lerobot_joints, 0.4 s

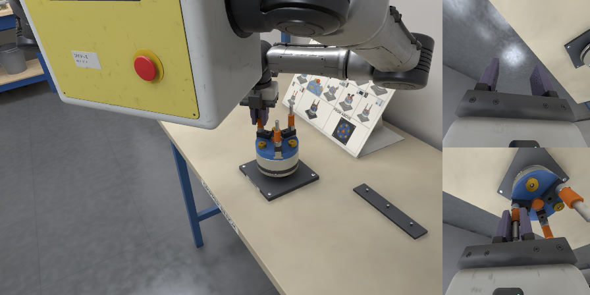R joints 54 22 -91 112 54 -89 82, 353 -21 184, 0 0 -100, 14 -99 0, 16. L joints 44 60 -74 128 58 -85 65, 348 262 229, 0 0 -100, -1 -100 0, 60. Torso joints 596. Base. Camera -427 -365 698, 70 43 -58, 45 -88 -11
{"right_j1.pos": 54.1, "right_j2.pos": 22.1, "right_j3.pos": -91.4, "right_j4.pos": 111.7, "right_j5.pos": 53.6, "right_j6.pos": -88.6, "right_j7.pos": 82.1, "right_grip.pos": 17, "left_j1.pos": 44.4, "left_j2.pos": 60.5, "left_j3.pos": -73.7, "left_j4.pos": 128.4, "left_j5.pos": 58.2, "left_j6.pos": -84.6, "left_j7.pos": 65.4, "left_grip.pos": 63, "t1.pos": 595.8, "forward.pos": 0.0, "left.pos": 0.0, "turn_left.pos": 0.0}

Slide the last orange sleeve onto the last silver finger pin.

{"right_j1.pos": 54.1, "right_j2.pos": 22.1, "right_j3.pos": -91.4, "right_j4.pos": 111.7, "right_j5.pos": 53.6, "right_j6.pos": -88.7, "right_j7.pos": 82.1, "right_grip.pos": 28, "left_j1.pos": 44.4, "left_j2.pos": 60.5, "left_j3.pos": -73.7, "left_j4.pos": 128.4, "left_j5.pos": 58.2, "left_j6.pos": -84.5, "left_j7.pos": 65.4, "left_grip.pos": 63, "t1.pos": 595.8, "forward.pos": 0.2, "left.pos": 0.1, "turn_left.pos": 0.0}
